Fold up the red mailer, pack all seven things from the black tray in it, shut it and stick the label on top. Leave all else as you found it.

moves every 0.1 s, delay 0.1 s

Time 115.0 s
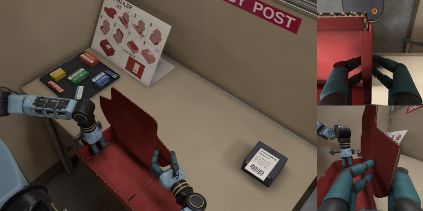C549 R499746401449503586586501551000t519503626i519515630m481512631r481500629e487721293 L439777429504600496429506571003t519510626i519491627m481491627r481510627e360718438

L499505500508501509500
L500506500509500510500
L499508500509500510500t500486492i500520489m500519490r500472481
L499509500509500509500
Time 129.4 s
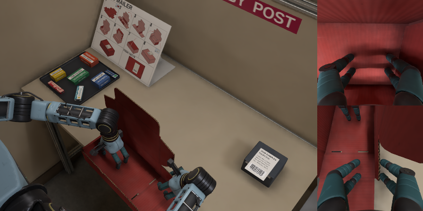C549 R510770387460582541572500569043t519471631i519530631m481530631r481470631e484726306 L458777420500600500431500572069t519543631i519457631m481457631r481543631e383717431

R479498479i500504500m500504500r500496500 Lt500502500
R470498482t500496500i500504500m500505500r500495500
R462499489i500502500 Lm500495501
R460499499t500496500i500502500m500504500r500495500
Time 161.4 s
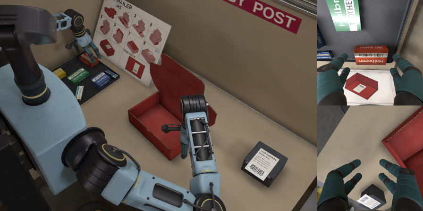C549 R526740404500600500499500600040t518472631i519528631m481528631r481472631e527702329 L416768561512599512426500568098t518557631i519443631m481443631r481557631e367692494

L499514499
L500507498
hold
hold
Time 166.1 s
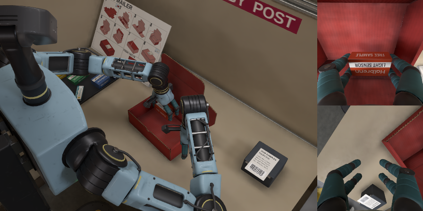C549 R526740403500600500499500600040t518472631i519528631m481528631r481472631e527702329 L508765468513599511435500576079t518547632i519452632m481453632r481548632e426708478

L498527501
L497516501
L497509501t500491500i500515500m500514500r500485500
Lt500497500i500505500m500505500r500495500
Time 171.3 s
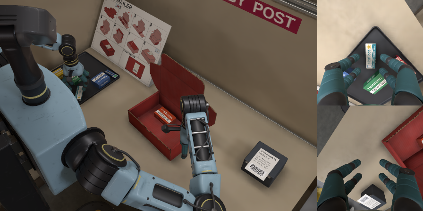C549 R526740404500600500499500600040t518472631i519528631m481528631r481472631e527702329 L412768505500600499400500502043t518529631i519470631m481470631r481530631e349672488

L499518499
L500510499
L500504499
hold
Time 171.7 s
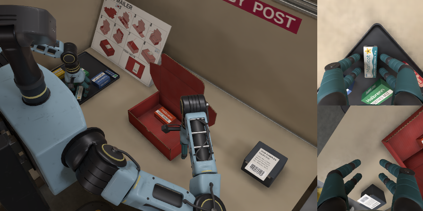C549 R526740404500600500499500600040t518472631i519528631m481528631r481472631e527702329 L412776505500600499400500502043t518529631i519470631m481470631r481530631e351678489

L499500499
hold
Lt500488500i500512500m500511500r500488500
hold
Lt500489500i500511500m500511500r500489500
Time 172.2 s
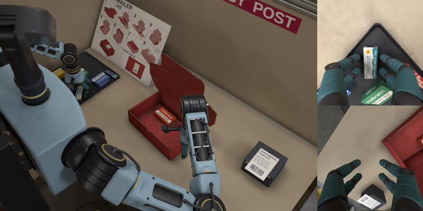C549 R526740404500600500499500600040t518472631i519528631m481528631r481472631e527702329 L412776505500600499400500502039t518527631i519472631m481472631r481528631e351678489

Lt500497499i500505499m500505499r500495499
Lt500493497i500512496m500511496r500489496
Lt500488494i500520492m500518492r500482492
Lt500488495m500518493
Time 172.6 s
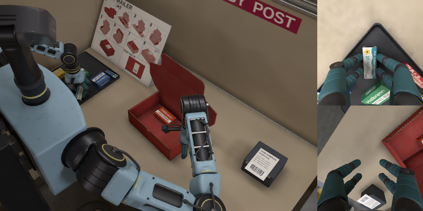C549 R526740404500600500499500600040t518472631i519528631m481528631r481472631e527702329 L412776505500600500400500502026t518520631i519478631m481479631r481521631e351678489

hold
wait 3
L500499499
L501499498
hold
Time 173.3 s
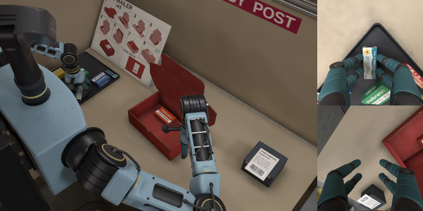C549 R526740404500600500499500600040t518472631i519528631m481528631r481472631e527702329 L412776505500600500400500502024t518520630i519479631m481479630r481520630e351678489

hold
hold
L499490499
L501477499
L507455495
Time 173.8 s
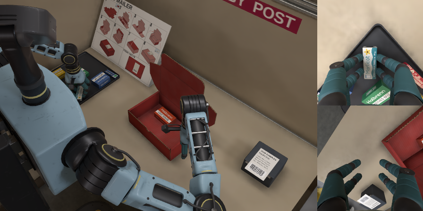C549 R526740404500600500499500600040t518472631i519528631m481528631r481472631e527702329 L412776505500600500400500502024t518520630i519479631m481479630r481520630e351678489

L516441490500501500500
L533446478500505500500
L550462468500510500500
L563481460500515500500e533563514
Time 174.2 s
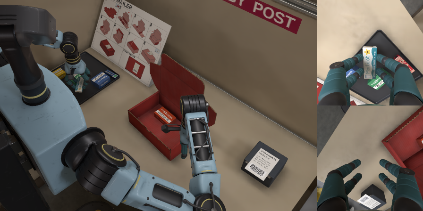C549 R526740404500600500499500600040t518472631i519528631m481528631r481472631e527702329 L417758502500600500400500504024t518520630i519479631m481479630r481520630e349670488

L569492457500518500500e551574514
L573497456500520500500e566572511
L574499454500520500500
L573499454500520500500
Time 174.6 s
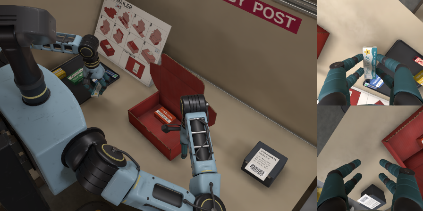C549 R526740404501600499499501600040t518472631i519528631m481528631r481472631e527702329 L437754489500600500402500521024t518520630i519479631m481479630r481520630e364694493

L572499453500520499500
L572499454500520499500
L572499454500521499500
L572499455500521499500
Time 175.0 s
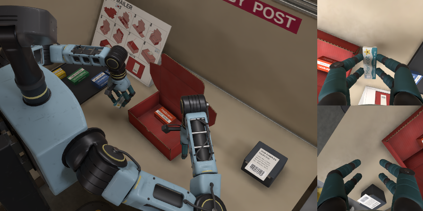C549 R526740403501600499499501600040t518472631i519528631m481528631r481472631e527702329 L463754473499600499410500544024t518520630i519479631m481479630r481520630e393709491

L572499454500521499500
L571499455500520498500
L568499456500519498500
L552501467500513498500
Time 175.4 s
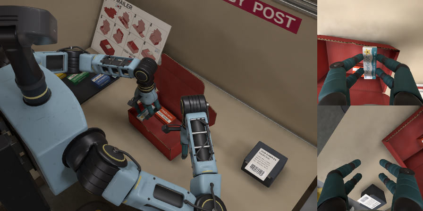C549 R526740403500600499499501600040t518472631i519528631m481528631r481472631e527702329 L492754455498600500427499568024t518520630i519479631m481479630r481520630e422710481

L532506479
L514521491
L503536498500500498500
L499547501
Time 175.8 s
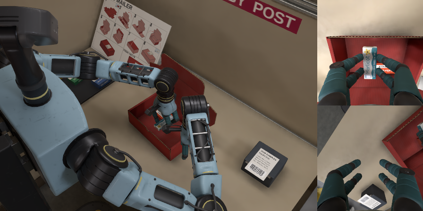C549 R526740403500600500499500600040t518472631i519528631m481528631r481472631e527702329 L507756445498600500435499576024t518520630i519479631m481479630r481520630e435707471

L498548501
L498540501
L498529501t500490497i500519492m500518493r500483494
L498517501
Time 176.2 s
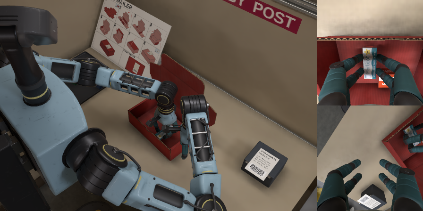C549 R526740403500600500499500600040t518472631i519528631m481528631r481472631e527702329 L507772445499600500435499576024t518520630i519479631m481479630r481520630e435712467

L498509501t500492498i500515495m500514496r500487496
Lt500497499i500505499m500505499r500496499
Lt500501500i500499500m500499500r500501500
Lt500503500i500497500m500497500r500503500
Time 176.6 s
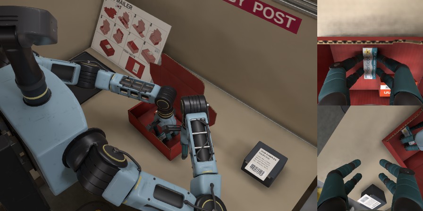C549 R526740403500600500499500600040t518472631i519528631m481528631r481472631e527702329 L507776445499600500435500576025t518520631i519479631m481479631r481521631e434713466

L498500500t500504500i500496500m500496500r500504500
hold
hold
Lt500502500i500498500
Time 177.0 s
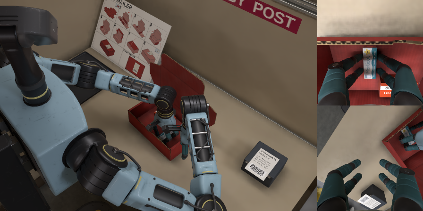C549 R526740403500600500499500600040t518472631i519528631m481528631r481472631e527702329 L507776445500600500435500576033t518524631i519475631m481476631r481524631e434713466

Lm500499500r500501500
Lm500499500r500501500
hold
Lm500499500
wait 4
L498499501
hold
hold
hold
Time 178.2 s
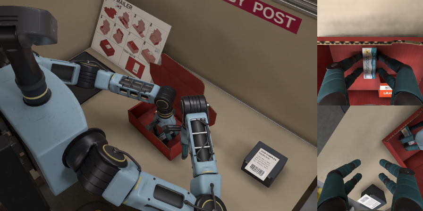C549 R526740403500600500499500600040t518472631i519528631m481528631r481472631e527702329 L507776446500600500435500576037t518526631i519473631m481474631r481526631e434713466

L499489500
L499476500
L499456500e503486512
L496442502500501500500t500503500i500498500m500498500r500503500
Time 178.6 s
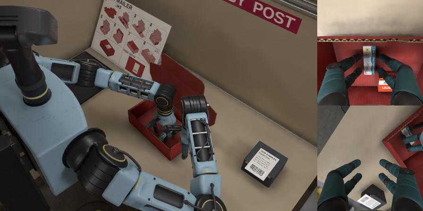C549 R526740403500600500499500600040t518472631i519528631m481528631r481472631e527702329 L507771446500600500435500576037t518526631i519473631m481474631r481526631e434712467

L486441511500505500500
L473452522500510500500t500506500i500494500m500494500r500506500
L456472537500517501500
R498499501500500500500 L443488547500523501500t500505500i500494500m500494500r500506500
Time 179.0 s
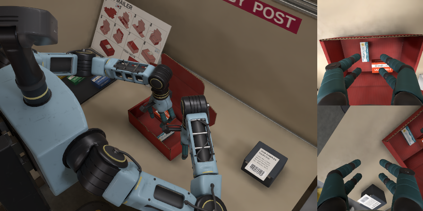C549 R526740403500600500499500600040t518472631i519528631m481528631r481472631e527702329 L503754449501600500439500579042t518529631i519471631m481472631r481529631e431707475

L434498554500526501500t500505500i500494500m500494500r500506500
L432502556500527501500t500505500i500494500m500494500r500506500
L431503556500527502500t500507500i500493500m500493500r500507500
L432502556500527502500
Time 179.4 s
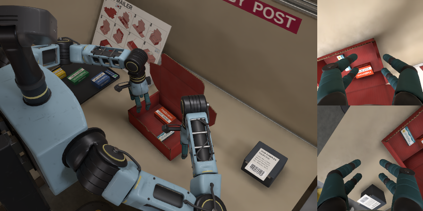C549 R526740404500600500499500600040t518472631i519528631m481528631r481472631e527702329 L480751469502600500468500595056t518536631i519464631m481464631r481536631e409706490

L431502555500527502500t500507500i500493500m500492500r500508500
L432502555500527501500m500494500r500506500
L431502555500526501500t500508500i500492500m500492500r500508500
L432502556500526501500t500505500i500495500m500495500r500505500
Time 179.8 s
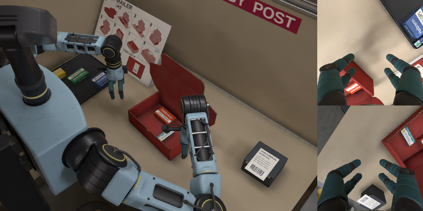C549 R526740404500600500499500600040t518472631i519528631m481528631r481472631e527702329 L456752489501600500501500600071t518544631i519457631m481457631r481543631e382697496

L432501555500526501500t500508500i500491500m500492500r500508500
L433501555500527501500t500504500i500494500m500495500r500505500
L433501555501527501500t500508500i500491500m500491500r500509500
L433502555501527500500t500505500i500495500m500494500r500506500
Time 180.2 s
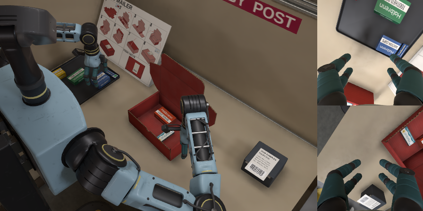C549 R526740404500600500499500600040t518472631i519528631m481528631r481472631e527702329 L432753510500600499534501594086t518551631i519449631m481449631r481551631e361684494

L433501555501526500500t500509500i500491500m500491500r500509500
L437501551501525500500t500506500
L456500535501517501500
L478500517501509501500
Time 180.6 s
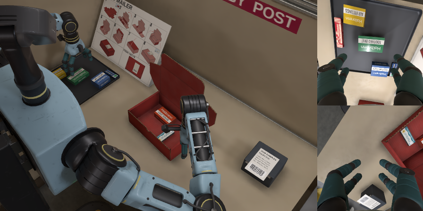C549 R526740404500600500499500600040t518472631i519528631m481528631r481472631e527702329 L410754529501600499561500579104t518560631i519440631m481440631r481560631e350673489

hold
hold
hold
L500499498
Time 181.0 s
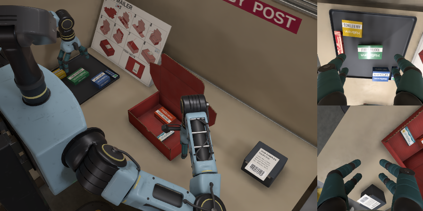C549 R526740404500600500499500600040t518472631i519528631m481528631r481472631e527702329 L406754532500600500565500576106t518561631i519439631m481439631r481561631e349672488

hold
L500499498
L501499497
hold
hold
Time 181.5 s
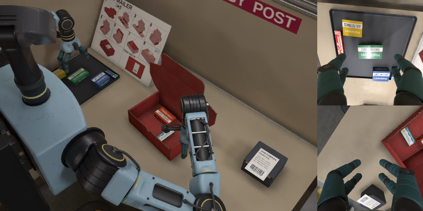C549 R526740404500600500499500600040t518472631i519528631m481528631r481472631e527702329 L407754532500600500565500576106t518561631i519439631m481439631r481561631e349672488

hold
L500521499t500503500i500497500m500497500r500503500
L500542500
L500551500i500498500
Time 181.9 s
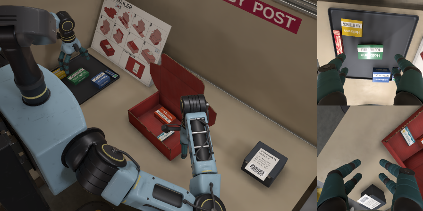C549 R526740404500600500499500600040t518472631i519528631m481528631r481472631e527702329 L407758531500600500565500576109t518563631i519437631m481438631r481562631e350672489

R500500499 L500544500
L499532499
L499523498
L500514498
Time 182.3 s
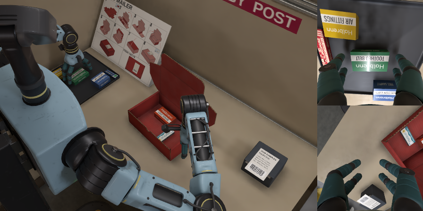C549 R526740404500600500499500600040t518472631i519528631m481528631r481472631e527702329 L407773532500600500565501576112t518564631i519436631m481436631r481564631e354680491

L500507499
hold
hold
hold
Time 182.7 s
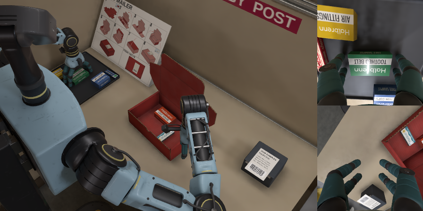C549 R526740404500600500499500600040t518472631i519528631m481528631r481472631e527702329 L407776532500600500565500576112t518564631i519436631m481436631r481564631e355682491

Lt500488500i500512500m500512500r500488500
hold
Lt500488500i500511500m500512500r500488500
Lt500499500i500501500m500501500r500499500
Lt500494501i500508501m500509501r500491501
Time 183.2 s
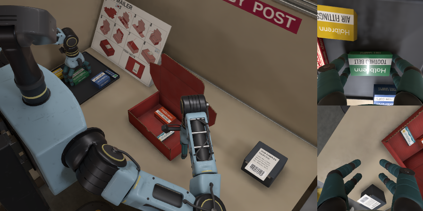C549 R526740404500600500499500600040t518472631i519528631m481528631r481472631e527702329 L407776532500600500565500576089t518552631i519447632m481447631r481553631e355682491

Lt500489501i500517501m500517501r500483501
Lt500485500i500523500m500523500r500477500
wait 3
L500490499
L501477498
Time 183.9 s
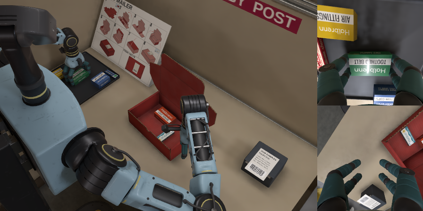C549 R526740404500600500499500600040t518472631i519528631m481528631r481472631e527702329 L407776532500600500565500576083t518549631i519450632m481450632r481550632e355682491

L507455493
L515439487
L532444473500501500500
L548461461
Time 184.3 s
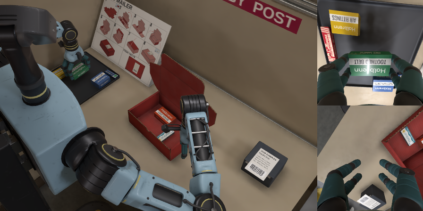C549 R526740404500600500499500600040t518472631i519528631m481528631r481472631e527702329 L409763530500600501565500576083t518549631i519450632m481450632r481550632e352676490

L561481451499502500500e521519512
L567493447499503500500
L569498446499503500500
L568499445499503500500
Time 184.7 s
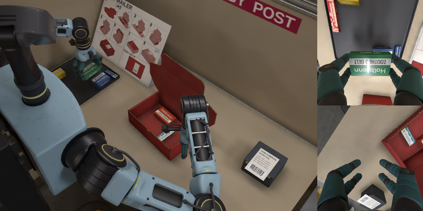C549 R526740404500600500499500600040t518472631i519528631m481528631r481472631e527702329 L428753515500600501566500575083t518549631i519450632m481450632r481550632e357680493

L568499444500503500500
L568499444500503499500
L568499444500503499500
L568499445500503499500
